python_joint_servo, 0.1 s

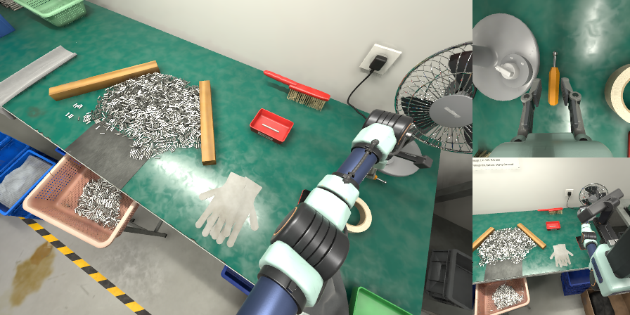R joints 12 63 36 -22 -82 77, 671 -225 48, 19 -41 -89, -98 -6 -19, 36. Torso joints 79. Base. Camera 253 32 590, 38 23 -90, 51 -86 0
arm.servo_j([0.204, 1.106, 0.620, -0.377, -1.437, 1.348])
arm.gripper.move(0.036)
torso.move(0.079)
base.move(0.000, 0.000, 0.000)

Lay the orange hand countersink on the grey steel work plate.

arm.servo_j([0.203, 1.109, 0.560, -0.381, -1.385, 1.370])
